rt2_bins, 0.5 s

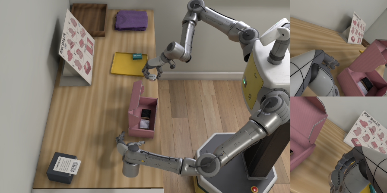R 600 -226 892, 1 0 -100, 99 -11 1, 43, tips 14 22 134, 25 79 135, 6 82 135, -12 75 131. L 719 165 842, -50 -76 -41, -86 48 16, 103, tips 9 8 134, 25 -111 135, 6 -111 135, -12 -111 132. Base. Camera 727 1115 2292, -4 -65 -76, -100 3 3

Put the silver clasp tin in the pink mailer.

0 99 231 131 128 128 127 186 128 128 128 128 128 128 128 128 128 128 128 128 128 128 128 128 128 128 3 128 128 128 128 128 128 128 128 128 128 128 128 128 128 128
